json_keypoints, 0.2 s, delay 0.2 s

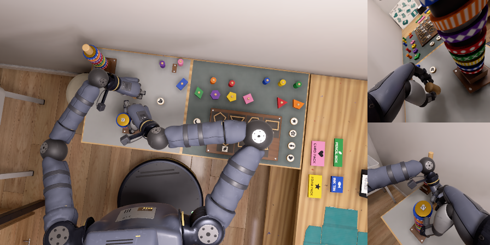R 450 26 254, -7 49 -87, 99 15 0, 28, tips 16 17 107, 16 75 108, 7 45 63, -10 42 56, -22 42 51. L 566 13 94, 0 0 -100, 23 97 0, 20, tips 15 -27 124, 23 -63 125, 6 -63 126, -10 -43 56, -22 -42 51. Base. Camera 333 -174 1458, 7 -1 -100, -9 -100 0
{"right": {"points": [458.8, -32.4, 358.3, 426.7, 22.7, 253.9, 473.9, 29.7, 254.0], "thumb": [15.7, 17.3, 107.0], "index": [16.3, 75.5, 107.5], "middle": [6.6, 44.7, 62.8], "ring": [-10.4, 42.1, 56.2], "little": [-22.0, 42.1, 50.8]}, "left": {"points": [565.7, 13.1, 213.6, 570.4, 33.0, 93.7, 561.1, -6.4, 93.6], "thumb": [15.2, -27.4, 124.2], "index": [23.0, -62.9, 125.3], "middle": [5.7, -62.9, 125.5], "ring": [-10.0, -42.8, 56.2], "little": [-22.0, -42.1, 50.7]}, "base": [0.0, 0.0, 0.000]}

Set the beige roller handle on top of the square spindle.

{"right": {"points": [478.3, -111.4, 365.0, 427.3, -67.4, 260.6, 487.9, -44.7, 260.7], "thumb": [15.4, 6.0, 121.2], "index": [15.3, 88.5, 122.5], "middle": [6.6, 43.3, 71.5], "ring": [-10.4, 39.9, 64.4], "little": [-21.2, 39.5, 57.2]}, "left": {"points": [548.3, 20.2, 299.1, 547.9, 32.5, 179.0, 549.3, 6.7, 179.2], "thumb": [16.4, -42.6, 120.6], "index": [21.8, -54.2, 122.5], "middle": [5.7, -56.0, 123.1], "ring": [-10.1, -43.1, 56.1], "little": [-21.6, -42.1, 50.6]}, "base": [0.0, 0.0, -0.001]}
